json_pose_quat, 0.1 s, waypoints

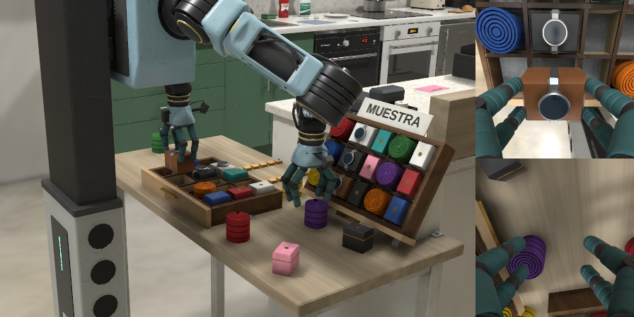R 373 -197 95, 0 1 -100, -98 18 0, 60, tips 19 -38 131, 19 38 131, -19 38 131, -19 -38 131. L 235 178 124, 0 0 -100, 1 -100 0, 63, tips 18 39 131, 19 -41 131, -19 -40 131, -19 39 131. Base. Camera -555 -1282 662, 53 79 -32, 83 -55 1
{"right": {"position": [0.373, -0.197, 0.095], "rotation": [0.002, -0.642, 0.767, 0.004], "gripper": 0.060, "thumb": [0.019, -0.038, 0.131], "index": [0.019, 0.038, 0.131], "middle": [-0.019, 0.038, 0.131], "ring": [-0.019, -0.038, 0.131]}, "left": {"position": [0.235, 0.178, 0.124], "rotation": [0.002, -1.000, -0.005, -0.002], "gripper": 0.063, "thumb": [0.018, 0.039, 0.131], "index": [0.019, -0.041, 0.131], "middle": [-0.019, -0.040, 0.131], "ring": [-0.019, 0.039, 0.131]}, "base": [0.000, 0.000, 0.000]}

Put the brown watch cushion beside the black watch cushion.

{"right": {"position": [0.384, -0.223, 0.095], "rotation": [0.003, -0.546, 0.838, -0.001], "gripper": 0.061, "index": [0.019, 0.039, 0.131], "ring": [-0.019, -0.039, 0.131]}, "left": {"position": [0.236, 0.179, 0.126], "rotation": [0.002, -1.000, -0.012, 0.000], "gripper": 0.049, "thumb": [0.018, 0.028, 0.130], "index": [0.019, -0.025, 0.130], "middle": [-0.019, -0.025, 0.130], "ring": [-0.019, 0.024, 0.129]}, "base": [0.001, 0.000, -0.001]}
